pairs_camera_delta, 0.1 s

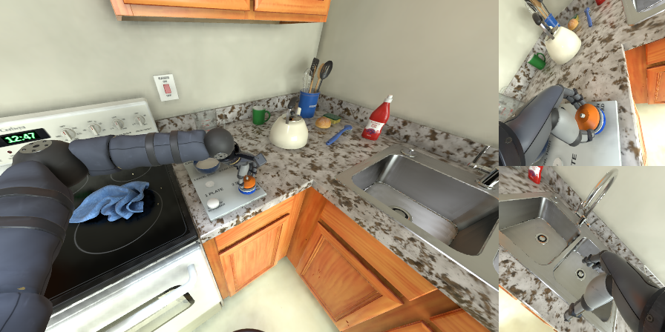R 573 149 221, 0 78 63, 75 -41 51, 96, tips 15 -12 123, 21 106 124, 4 106 125, -13 107 122, -28 104 102. L -9 46 582, 0 78 63, -48 55 -68, 50, tips 15 -13 125, 24 -78 125, 6 -77 125, -10 -42 56, -22 -42 51. Base. Head 4 39. Camera 448, 0 -78 -63

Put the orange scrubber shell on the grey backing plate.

R: position x=+0 y=+0 z=+0 | L: position x=+0 y=+4 z=+2 grip=-15 thumb thumb_x=+1 thumb_y=-18 thumb_z=-2 index index_x=-1 index_y=+10 index_z=-1 middle middle_x=+0 middle_y=+8 middle_z=-2 ring ring_x=+0 ring_y=+0 ring_z=+0 little little_x=+0 little_y=+0 little_z=+0 | base forward=+0 left=+0 turn_left=+0.0 | head pan=-0.1 tilt=+0.0
